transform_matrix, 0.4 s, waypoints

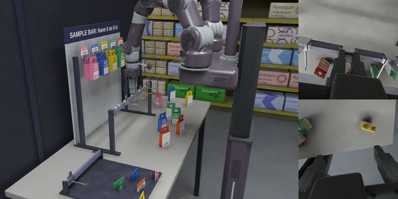R 217 -378 1079, 0 0 -100, -1 -100 0, 94. L 403 34 1038, -2 -1 -100, 2 -100 0, 14. Base. Camera -136 1253 1480, 32 -88 -35, -94 -35 1
right matrix: 1.000 -0.007 0.000 0.217 -0.007 -1.000 0.000 -0.378 0.000 0.000 -1.000 1.079; gripper: 0.094
left matrix: 1.000 0.017 -0.023 0.403 0.017 -1.000 -0.005 0.034 -0.023 0.005 -1.000 1.038; gripper: 0.014
base: 0.000 0.000 0.000

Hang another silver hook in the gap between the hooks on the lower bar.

right matrix: 1.000 -0.007 0.001 0.217 -0.007 -1.000 -0.001 -0.378 0.001 0.001 -1.000 1.078
left matrix: 1.000 0.017 -0.025 0.402 0.017 -1.000 -0.004 0.034 -0.025 0.004 -1.000 1.036; gripper: 0.028
